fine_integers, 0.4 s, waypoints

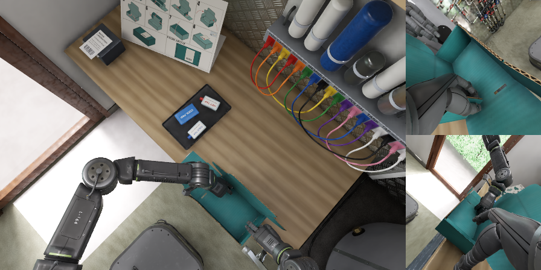R 528 -112 109, 4 0 -100, 1 100 0, 81, tips 12 -11 103, 20 87 105, 6 90 106, -8 33 57, -18 32 52. L 549 106 13, 13 19 -97, -12 98 17, 0, tips 11 -31 105, 19 -41 100, 4 -41 97, -4 -103 97, -24 -88 86. Base. Camera 492 118 1059, 16 15 -98, 70 -72 0
52771,-11205,10869,128,31036,64,8060,1242,-1054,10321,2014,8735,10492,563,8959,10564,-825,3329,5684,-1832,3248,5185,54880,10628,1290,-1562,29866,2733,0,1125,-3137,10505,1912,-4107,10024,381,-4141,9716,-408,-10315,9706,-2366,-8794,8570,0,0,0

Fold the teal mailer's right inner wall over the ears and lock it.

53010,-9663,10787,2420,30951,116,6141,1250,410,10443,1993,7544,10550,561,7568,10515,-824,3426,5527,-1734,3328,4975,54556,10621,898,-1434,30038,2927,0,1162,-3085,10498,1918,-4170,10031,411,-4212,9725,-354,-10325,9696,-2358,-8814,8563,-3,-5,-4
